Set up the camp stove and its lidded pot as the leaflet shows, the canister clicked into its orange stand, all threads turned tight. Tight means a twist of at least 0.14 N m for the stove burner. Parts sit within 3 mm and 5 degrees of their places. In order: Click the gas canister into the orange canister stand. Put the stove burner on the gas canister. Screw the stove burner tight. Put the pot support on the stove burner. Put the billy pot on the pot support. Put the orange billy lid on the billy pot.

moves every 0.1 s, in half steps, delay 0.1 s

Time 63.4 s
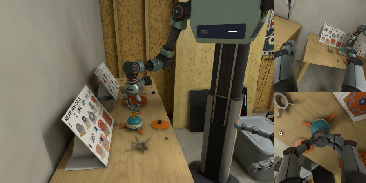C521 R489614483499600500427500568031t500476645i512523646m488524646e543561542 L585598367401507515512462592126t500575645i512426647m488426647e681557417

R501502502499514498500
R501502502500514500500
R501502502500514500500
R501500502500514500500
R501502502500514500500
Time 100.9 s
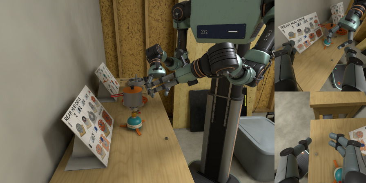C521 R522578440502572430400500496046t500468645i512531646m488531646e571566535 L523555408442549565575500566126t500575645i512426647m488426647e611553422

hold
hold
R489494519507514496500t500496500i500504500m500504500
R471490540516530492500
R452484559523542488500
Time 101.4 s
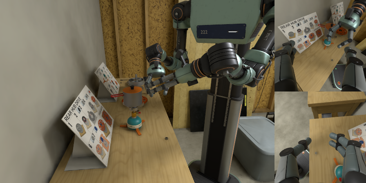C521 R519577444498575434400503507051t500466645i512533646m488533646e568566538 L524555408442549565575500566126t500575645i512426647m488426647e611553422

R438476570528552484500
R434472578532558484500
R436472581532560484500
R439472582532562484500
R440476584532562487500
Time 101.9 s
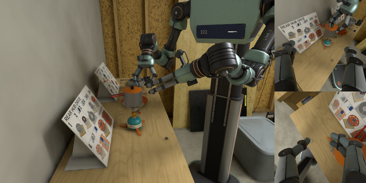C521 R504572463484590460415508552053t500465645i512535646m488534646e547561547 L523555408442549565575500566126t500575645i512426647m488426647e611553422

R441486583528556489500
R447500577524548489500
R462514560516534492500
R480524536509518496500
R492518517506508498500
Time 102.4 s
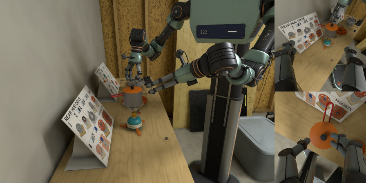C521 R490573483482598488446501584053t500465645i512535646m488534646e526546559 L523555408442549565575500566126t500575645i512426647m488426647e611553422

R500506504
hold
hold
R503476498498498501500
R509458492495492503500
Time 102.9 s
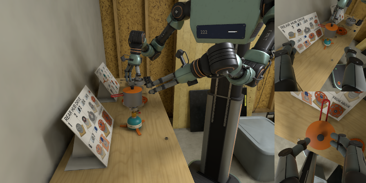C521 R490573483482598489446500584053t500465645i512535646m488534646e525546559 L523555408442549565575500566126t500575645i512426647m488426647e611553422

R522464472488474508500
R539486449480454510500
R549504435474444512500
R555514429470442512500
R558520427468442513500
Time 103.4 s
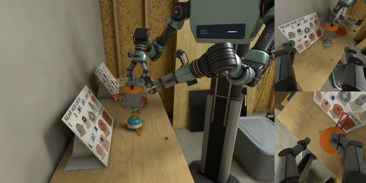C521 R497569471482593467421506560053t500465645i512535646m488534646e528548559 L523555408442549565575500566126t500575645i512426647m488426647e611553422

R561522428468442513500
R562524427469444515500
R563524428469448515500
R565520430473454513500
R561518435476462511500
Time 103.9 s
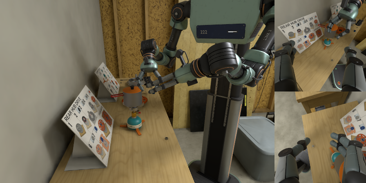C521 R515576449497576435400504508053t500465645i512535646m488534646e557563548 L523555408442549565575500566126t500575645i512426647m488426647e611553422

R549512450485476507500
R536508463493488504500
R520502480
R507500496
hold
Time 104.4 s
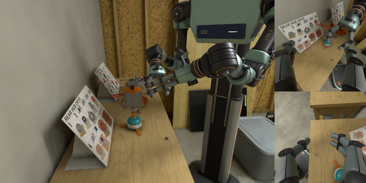C521 R523578440502571430400500496053t500465645i512535646m488534646e571566536 L524555408442549565575500566126t500575645i512426647m488426647e611553422

hold
R501498502
hold
hold
hold
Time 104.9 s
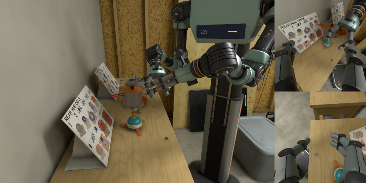C521 R522578440502571430400500497053t500465645i512535646m488534646e570566536 L523555408442549565575500566126t500575645i512426647m488426647e611553422

hold
hold
hold
hold
hold
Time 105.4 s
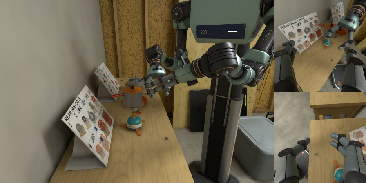C521 R522578440502571430400500497053t500465645i512535646m488534646e570566536 L523555408442549565575500566126t500575645i512426647m488426647e611553422

hold
hold
hold
hold
hold
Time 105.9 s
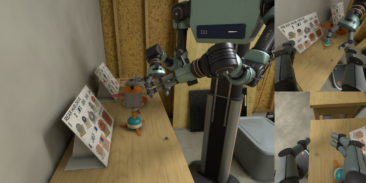C521 R522578440502571430400500497053t500465645i512535646m488534646e570566536 L523555408442549565575500566126t500575645i512426647m488426647e611553422

done
